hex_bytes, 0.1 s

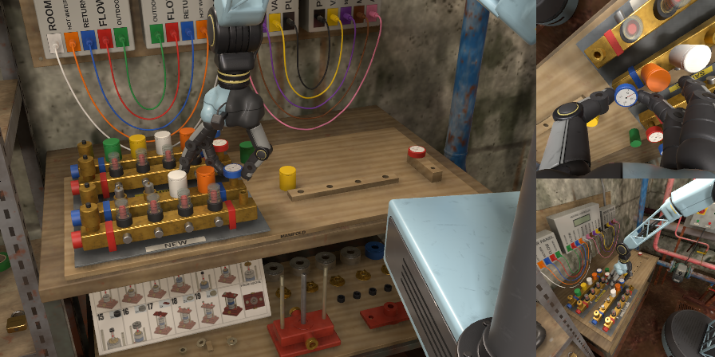R -79 529 1018, -5 100 2, -95 -5 31, 32, tips 0 -28 174, 30 94 176, 0 27 177, -30 104 173. Camera 630, -1 48 88, 100 2 0

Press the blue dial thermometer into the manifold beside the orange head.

7FF8057CE800800800E42800800800800800800800800800800800800
